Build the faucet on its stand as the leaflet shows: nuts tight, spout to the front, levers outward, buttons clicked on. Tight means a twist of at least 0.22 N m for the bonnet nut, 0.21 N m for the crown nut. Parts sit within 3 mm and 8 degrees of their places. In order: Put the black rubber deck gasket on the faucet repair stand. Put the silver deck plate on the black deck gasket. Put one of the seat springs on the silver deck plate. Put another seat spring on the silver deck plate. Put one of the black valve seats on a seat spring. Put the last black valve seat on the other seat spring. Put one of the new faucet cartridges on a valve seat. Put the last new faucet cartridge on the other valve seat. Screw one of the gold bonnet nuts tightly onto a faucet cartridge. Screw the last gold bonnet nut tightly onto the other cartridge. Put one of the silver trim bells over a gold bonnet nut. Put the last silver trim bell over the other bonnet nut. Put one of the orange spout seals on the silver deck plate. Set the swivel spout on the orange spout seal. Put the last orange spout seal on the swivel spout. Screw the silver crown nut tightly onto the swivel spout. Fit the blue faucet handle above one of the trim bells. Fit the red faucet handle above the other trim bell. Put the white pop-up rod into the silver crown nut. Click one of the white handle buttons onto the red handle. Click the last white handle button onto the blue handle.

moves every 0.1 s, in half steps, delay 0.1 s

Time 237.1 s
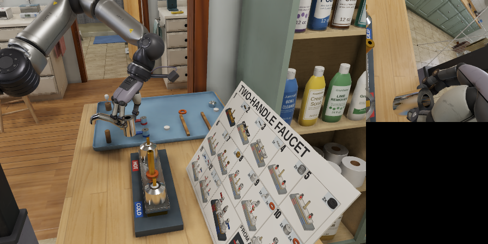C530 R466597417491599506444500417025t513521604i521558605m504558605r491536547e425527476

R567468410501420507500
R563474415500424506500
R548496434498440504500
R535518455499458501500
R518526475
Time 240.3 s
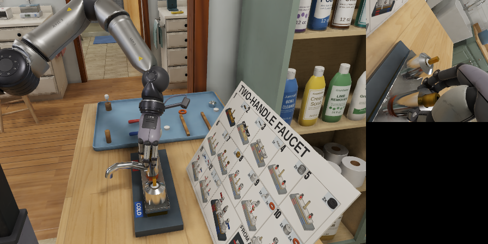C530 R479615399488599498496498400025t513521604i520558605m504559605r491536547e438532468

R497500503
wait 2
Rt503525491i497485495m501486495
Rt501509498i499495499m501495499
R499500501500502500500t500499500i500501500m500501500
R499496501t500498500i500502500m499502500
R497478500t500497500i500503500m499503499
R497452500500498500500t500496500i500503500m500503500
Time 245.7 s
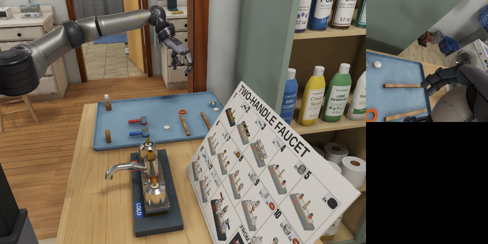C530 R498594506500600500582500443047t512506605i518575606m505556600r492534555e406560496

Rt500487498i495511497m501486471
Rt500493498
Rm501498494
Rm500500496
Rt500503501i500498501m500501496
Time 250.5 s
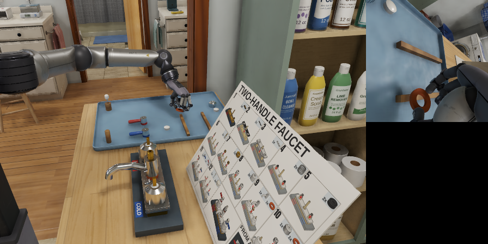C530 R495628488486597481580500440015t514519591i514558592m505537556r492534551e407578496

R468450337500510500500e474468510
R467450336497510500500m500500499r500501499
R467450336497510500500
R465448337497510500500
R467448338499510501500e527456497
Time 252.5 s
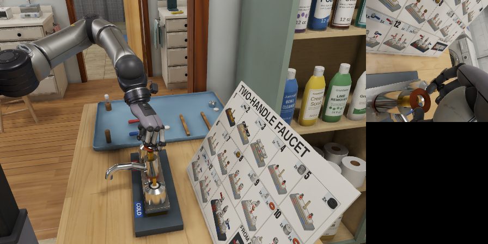C530 R479606399483597483568499427015t514519591i514558592m505537556r492535550e431552485

hold
R499500499501500499500
R497498500506500495500
R496498498509500489500
R496496498513500485500
R496496496515500481500
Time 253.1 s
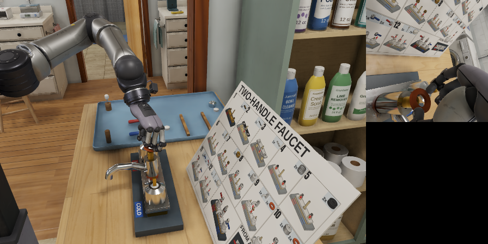C530 R479606399486598486568500427015t514519591i514558592m505537557r492535550e431551484

R496496496517500480500
R494498497518500478500
R494498497518500478500
R494498497518500478500
R497498497517500480500
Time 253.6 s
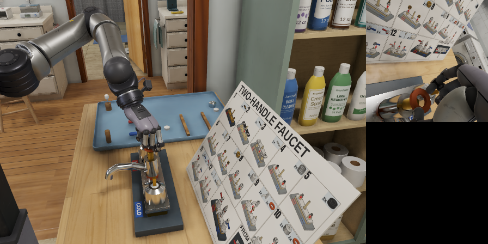C530 R479606398499600497568499427015t514519591i514558592m505537557r492535550e433546481

R497498497514500482500
R497500500509500486500
hold
hold
R497498500
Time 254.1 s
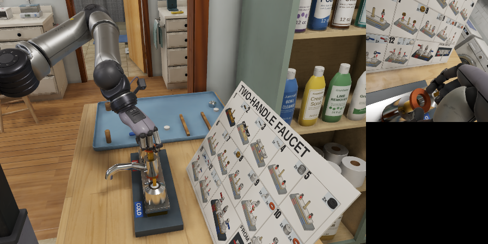C530 R479606398508600505568498427015t514519591i514558592m505537557r492535550e434545480

hold
hold
hold
hold
R497500503
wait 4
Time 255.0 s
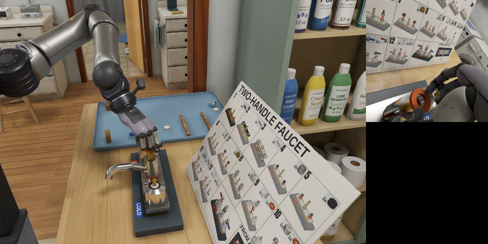C530 R479606399509600505568497427015t514519591i514558592m505537557r492535550e434545480

R497500500
R499504501
R499506501
R499508501
R497510500
R497512500501500501500
R497516500
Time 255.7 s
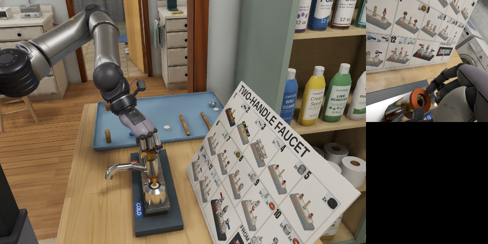C530 R479608399509600505568498427015t514519591i514558592m505537557r492535550e434545480

R497522500
R497524500
R497524500
hold
hold
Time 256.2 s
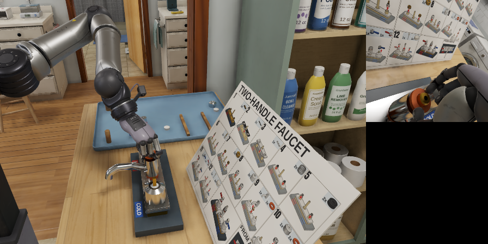C530 R479613399508600505568499427015t514519591i514558592m505537557r492535550e436546479

hold
hold
R499500501t499501499i501497499
Ri500499500
R499500501501502499500t500499500i500501500
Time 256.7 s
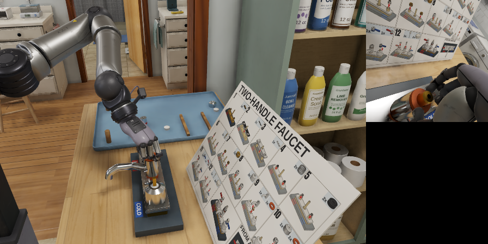C530 R479613399508600505568498427015t514519591i514558592m505537557r492535550e436547479

R499496501t500498500i499502500
R497482500t500496500i500504500
R497464500500498500500t499494500i499506500m500500501
R497448500i499506500m500500503r500499503
R497444500m500500504r500499504
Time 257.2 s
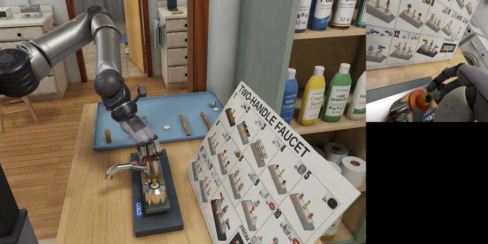C530 R479610399508599506568499427023t513514591i514563592m505537557r492535550e435545479

R497458500m500500504r500499504
hold
Rm500500502
Rr500500501
hold
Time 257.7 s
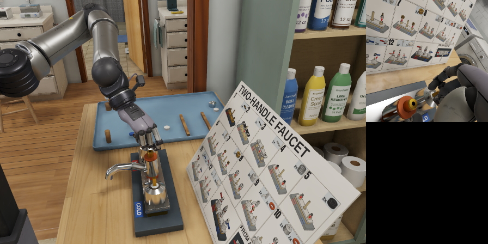C530 R479604399508600506568499427026t513513591i513566592m505537562r492534555e433544480

hold
Ri500501502m500500501
Rt501497506i501506508m499500510
Rt502489512i502515512m499511529
Rt500481512i505519510m499537540
Rt501482507i505513505m501549532
Rt499487501i505505501m501541514
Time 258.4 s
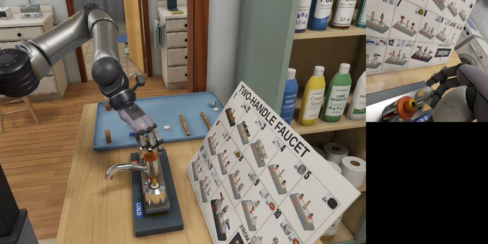C530 R479604399508599506568499427059t514498604i516584604m504556599r492534555e433544480

Rt499494499i503503500m501523502
hold
hold
R505488517499494499500t499508501i500488501m500491499
R514482539499484499500t500511501i500489501m500489499
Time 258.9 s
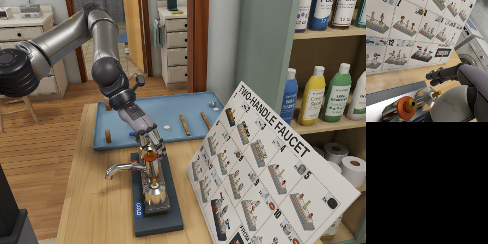C530 R479604399508599506568499427081t513490603i520589605m505589606r492534555e433544480

R530488575496468498500t500513501i500488500m500489500
R542504605496456498500t500512500i500490499m500488500
R553520630494446500500t500512500i500490500m500488500
R557528643496440498500t500504500i500498500m500497500
R560532649496438498500t500508500i500496500m500497500r500500498
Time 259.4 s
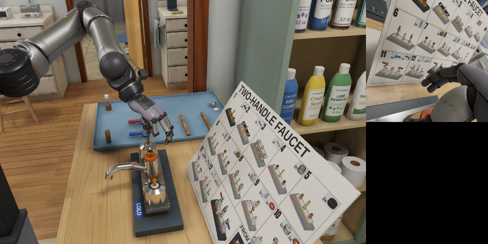C530 R486604415508600505583496445048t513508605i520569605m505569605r492534555e424544486

R560532649494436497500t499500500i500499500r500501500
R561532650496436496500t500504500i500497500m500496500
R560532649496436496500t500501500r500500501
R561532650497436497500t500503500i500498500
R558532650497436497500t500499500i500499500e497530511
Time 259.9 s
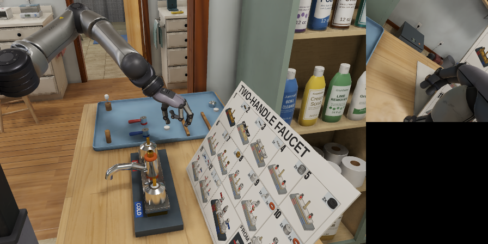C530 R497611443507600504598493484042t513512605i520567605m505567605r492534555e418547490

R559532651499436496500t500499500
R560532649497436494500t500499500
R560532649497438494500
R560532649499438493500
R560532649500438494500
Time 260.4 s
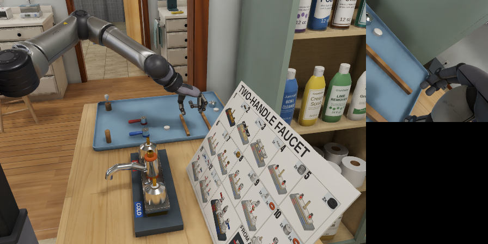C530 R509617472508600505596491526042t512512605i520566605m505566605r492534555e421553490

R561532647500436494500
R561532647500436494500e564550472
R561532644500436494500e568556462
R558530642502440493500e580562451
R555528631502444493500
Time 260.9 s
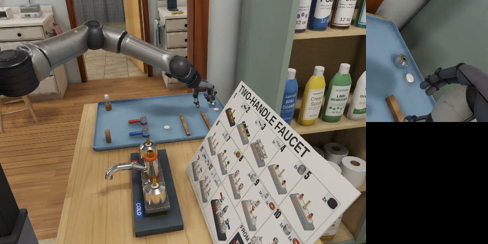C530 R522625504508599508574489566042t512512605i520566605m505566605r492534555e432562485

R546524607503454494500
R534520579502464496500
R520512546
hold
R503498506503496497500
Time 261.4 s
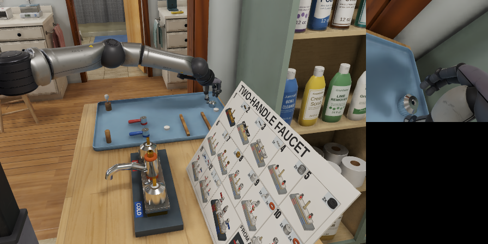C530 R528629519507599510558487581042t512512605i520566605m505566605r492534555e444571474

hold
R499498499
R499498499500500500500
hold
hold
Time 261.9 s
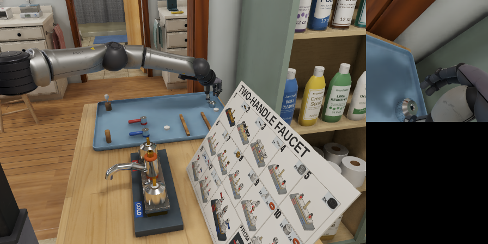C530 R529629520508599511557486581042t512512605i520566605m505566605r492534555e445572474

hold
R499512496
R499524493
R499536493
R499538496
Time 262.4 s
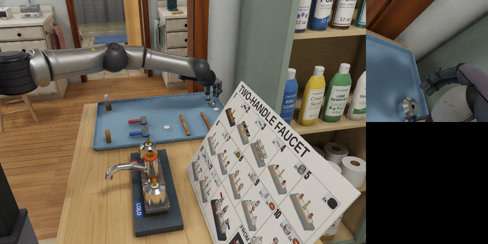C530 R529631519508599511557486581042t512512605i520566605m505566605r492534555e445573473

R497528497
hold
hold
R497502500
hold
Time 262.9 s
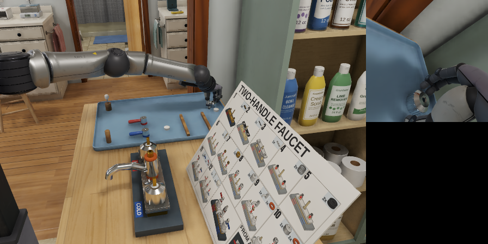C530 R529635519508599511557486581041t512513605i520566605m505566605r492534555e446576471

hold
hold
R497504500t500504500i500496500m500496500
R497506500499500501500t500505500i500495500m500495500
Ri500495500m500495500
R497502503t500505500i500495500m500495500
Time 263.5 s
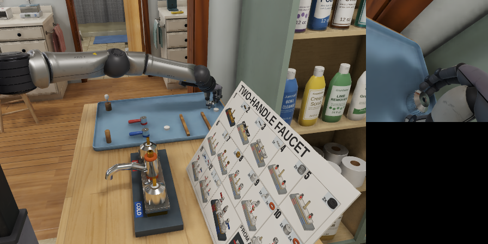C530 R529635519507599511557487581036t512514605i520563605m505563605r492534555e447576471

R497488503t500505500i500495500m500495500
R496472498i500495500m500495500
R487460474501504499500t500505500i500495500m500495500e467458544
R473454444501508499500t500505500i500495500m500495500
R458452409501514499500t500500499i500494500m500495500
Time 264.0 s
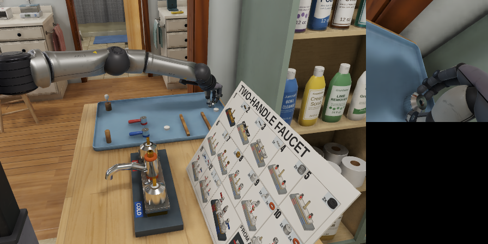C530 R528632517507599510557488581024t513519605i520556606m505556605r492534555e443571476

R445452380500518500500t500498500i500494500m500501500
R436452358500522500500i500494500m500502500e437428549
R431452347500524500500i500494500e443438538
R428452341500524500500i500494500e456450526
R428452341499524501500i500494500
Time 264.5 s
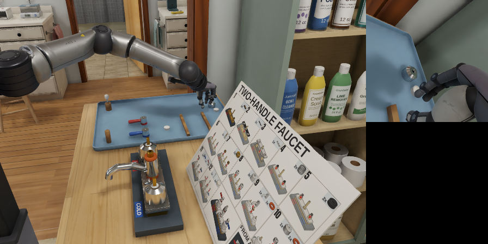C530 R518624494509599510567486573020t512518605i520547606m505555605r492534555e432558485

R430454340499524501500t501508499i499497499m500496499
R430454340499524501500t500505500i500497499m500496500
R430456340499524501500t500507500m500495500
R428456341499524501500t500505500m500496500e510484488
R428456341501524501500t500505500m500495500e524492481
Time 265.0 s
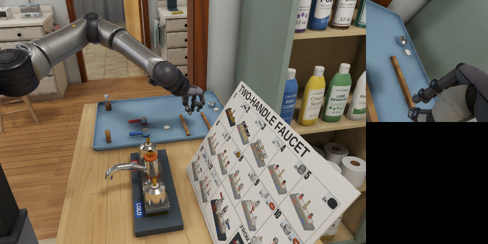C530 R506615464511599508578487562008t513524605i519539604m505551605r492534555e429551485

R428456341501524501500t500505500m500495500
R430456340501524501500t500505500m500495500
R430456340499524501500t500505500m500495500
R430456340499524501500t500506500m500496500
R428456341499524501500t500506500
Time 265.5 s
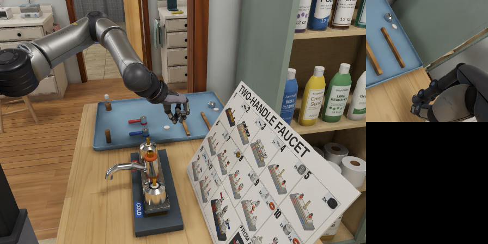C530 R493607433512599507586486548000t513531605i519539604m505544605r492534555e437551479

R429456345500524500500t500504499i500501500m500498499
R431458349501524501500t501506498m500498499r500500499
R440474371500520500500t500504498r500500498
R456504404500514500500t501506498m500498499
R472520442500508500500r500500498
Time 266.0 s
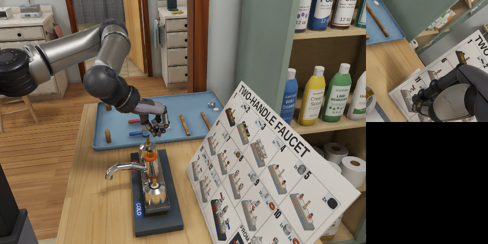C530 R481600405512599505593487535000t512533605i519539605m505541605r492534554e451555463

R486522472r500500498
hold
Rr500501498
hold
hold
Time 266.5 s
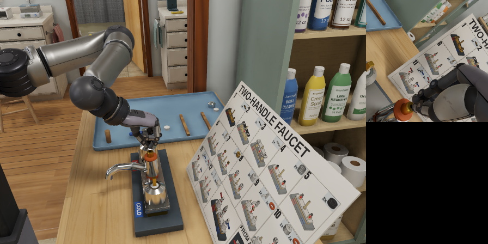C530 R479603399512599505594487533000t512533605i519539605m505541605r492535551e453556459

R505488517
R514482539t501499500i501507502m500505501r500500501
R529490574499502501500t500488500i503518502m501517501r500499503
R540506604t500480500i502526502m501523501r500499504
R552522628t500481500i501521500m500520500r500499504
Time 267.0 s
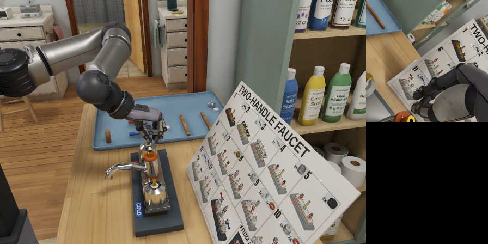C530 R482602407512599505594487532017t512524605i521553607m506555606r492534553e448553467

R556530641499500501500i499513498
R558532647499500501500
R558532647i499502499
R560534649499502501500e416500563
R560534649499502501500
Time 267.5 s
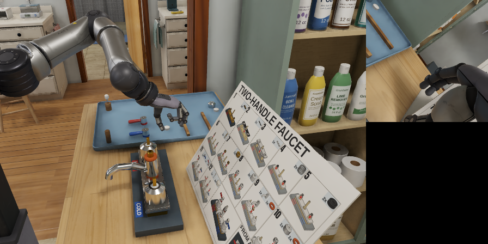C530 R494608434510599504594489532041t512512605i520566605m506566606r492534556e431549484

R560534649
R560534649499500501500
R558534647
R560534646499502501500
R560534646
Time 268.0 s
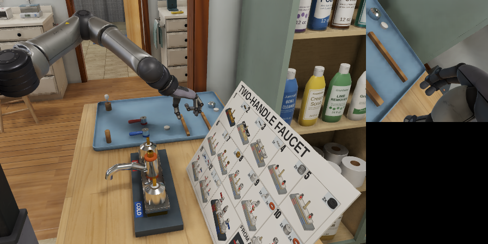C530 R505615462509600503595491531042t512512605i520566605m505566606r492534556e421551490

R561534647e498524507
R561534647500500500500e510530502
R561534647501500501500e521538497
R561532647
R560532646500502500500
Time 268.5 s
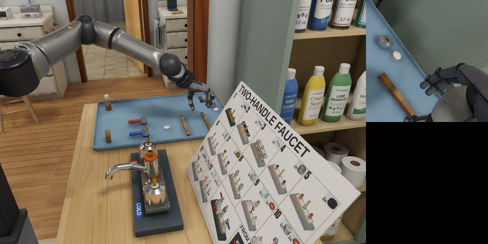C530 R517622491507600502595493531042t512512605i520566605m506566606r492534556e423557490

R560530640500502500500
R555530631
R546528607500500500500
R533526578
R519518545
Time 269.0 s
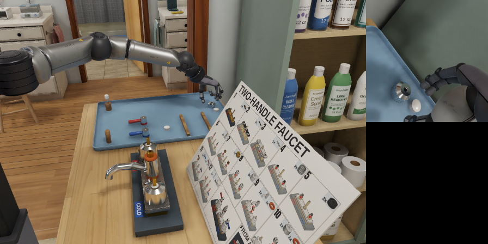C530 R527628515506600502595493530042t512512605i520566605m506566606r492534556e432570485

hold
hold
hold
hold
hold
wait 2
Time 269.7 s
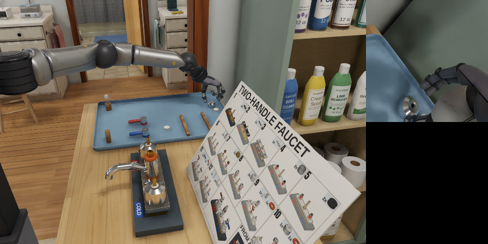C530 R528630518507600502595493530042t512512605i520566605m506566606r492534556e435572483

R497496497
hold
R497496497
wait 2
R497510497
R497524497
R497534497
R497536497
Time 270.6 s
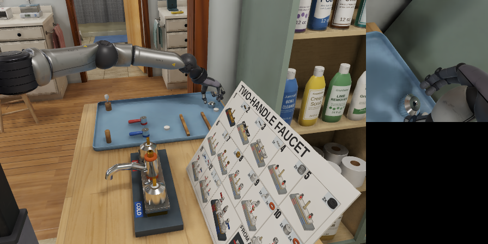C530 R528633517507600502595493530042t512512605i520566605m506566606r492534556e435574483

R497526497
hold
hold
hold
hold
